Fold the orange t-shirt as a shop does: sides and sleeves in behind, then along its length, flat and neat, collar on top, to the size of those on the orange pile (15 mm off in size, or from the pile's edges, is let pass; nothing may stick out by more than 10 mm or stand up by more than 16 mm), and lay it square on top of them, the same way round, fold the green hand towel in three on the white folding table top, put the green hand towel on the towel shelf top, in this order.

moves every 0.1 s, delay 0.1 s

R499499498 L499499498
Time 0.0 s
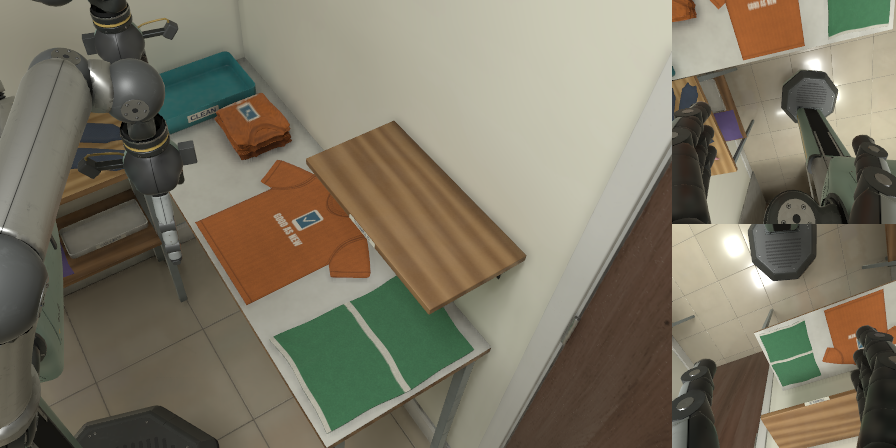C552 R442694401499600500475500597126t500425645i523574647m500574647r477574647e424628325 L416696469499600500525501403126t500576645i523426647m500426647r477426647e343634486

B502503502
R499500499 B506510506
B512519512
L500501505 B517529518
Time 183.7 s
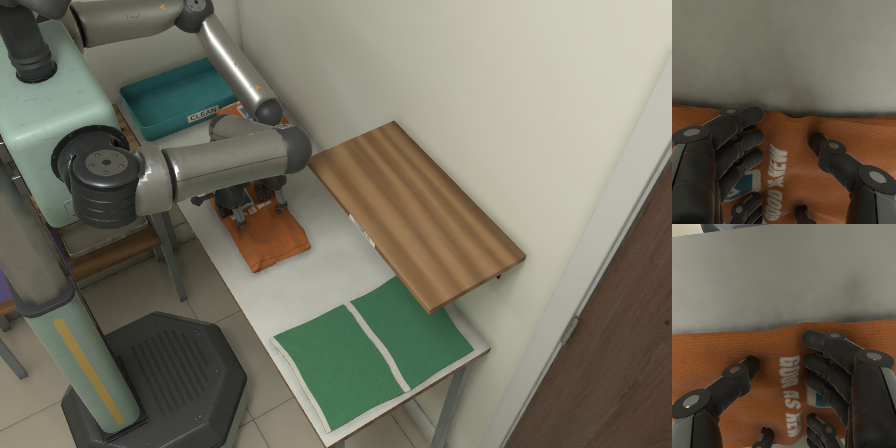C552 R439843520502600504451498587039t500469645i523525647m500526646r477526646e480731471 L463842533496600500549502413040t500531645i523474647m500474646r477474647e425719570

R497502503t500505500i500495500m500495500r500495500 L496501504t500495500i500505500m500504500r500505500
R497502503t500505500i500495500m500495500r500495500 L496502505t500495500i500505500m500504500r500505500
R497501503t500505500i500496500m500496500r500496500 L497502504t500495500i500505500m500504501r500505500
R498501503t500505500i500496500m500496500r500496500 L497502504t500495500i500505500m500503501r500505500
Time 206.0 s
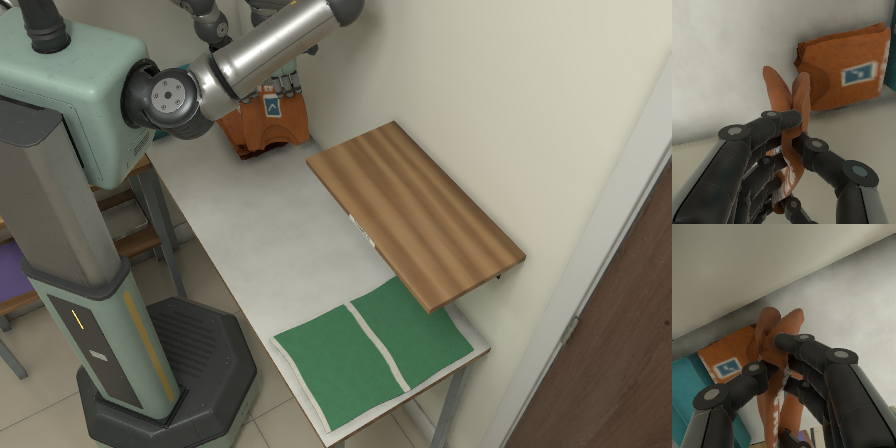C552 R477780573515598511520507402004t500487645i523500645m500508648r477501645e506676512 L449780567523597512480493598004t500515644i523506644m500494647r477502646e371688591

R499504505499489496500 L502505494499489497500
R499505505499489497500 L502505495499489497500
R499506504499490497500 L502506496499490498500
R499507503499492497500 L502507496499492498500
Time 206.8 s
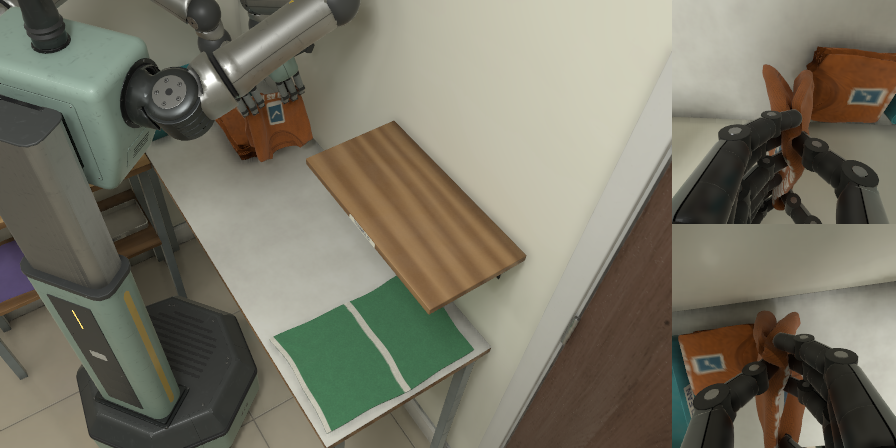C552 R477788577520597512548501412004t500487645i523500645m500508648r477501645e504681519 L453788564526595515452499588004t500515644i523506644m500493647r477502646e375695590

R499515501500496499500 L500516498500496499500
R498509500 L499509498
hold
hold
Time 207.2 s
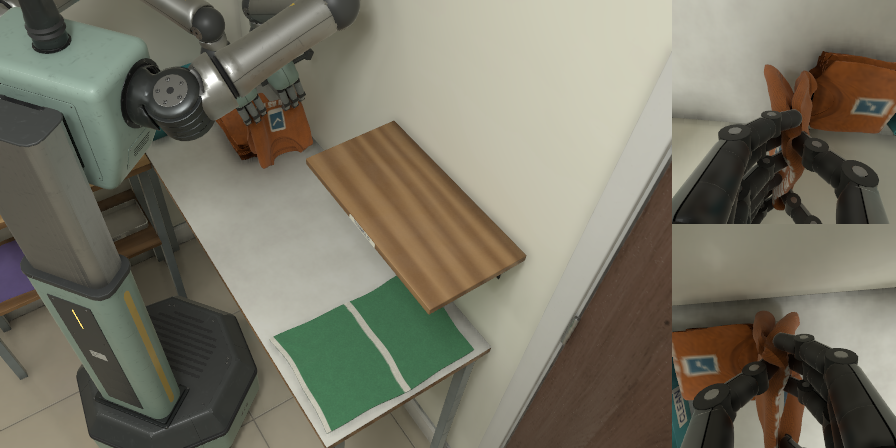C552 R477794578520597512552500414004t500487645i523500645m500508648r477501645e504684522 L453794564525595516448500586004t500515644i523506644m500493647r477502646e377700589

hold
hold
L499499500
R499499500 L498499501
hold
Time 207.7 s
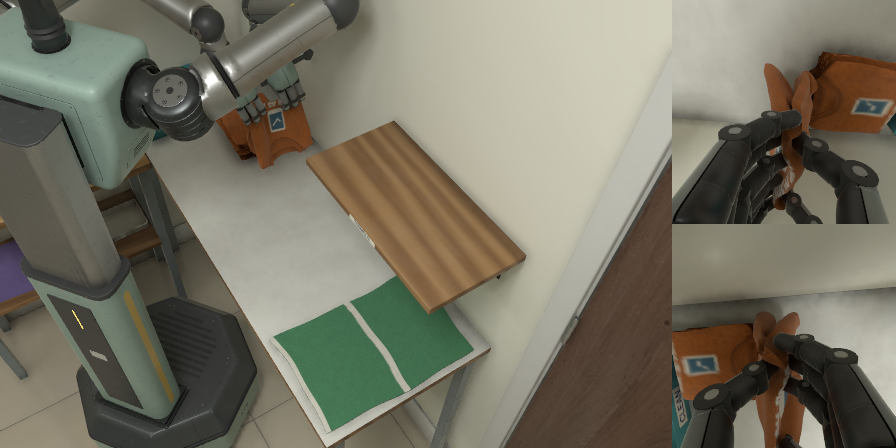C552 R477794578520597513551501414004t500487645i523500645m500508648r477501645e504685522 L453794563526595516448500586004t500515644i523506644m500493647r477502646e377700589

R498498500
hold
hold
hold
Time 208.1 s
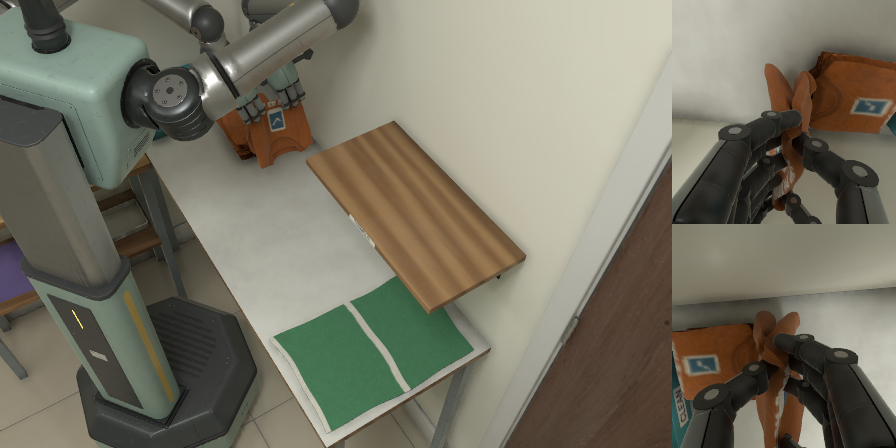C552 R477794578520597513551501414004t500487645i523500645m500508648r477501645e504684522 L453794564526595516448500586004t500515644i523506644m500493647r477502646e376700589

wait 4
R495500500498500502500 L494499500498500502500
R491501502497500504500 L490500502497500504500
R488501504496500506500 L489501504496500506500
R488501506496500506500 L489502506496500506500
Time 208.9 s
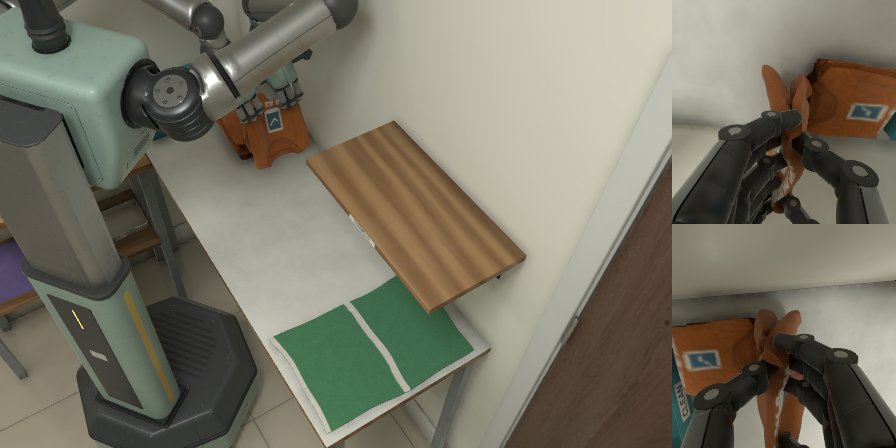C552 R475794579516598509551500414004t500487645i523500645m500508648r477501645e503685523 L450794564521597513449500586004t500515644i523506644m500493647r477502646e375700590

R490501509497500504500 L489501509497500504500
R491500511499500502500 L489500511499500502500
R490499513500500501500 L490499513500500501500
R489499514 L489499514500500501500
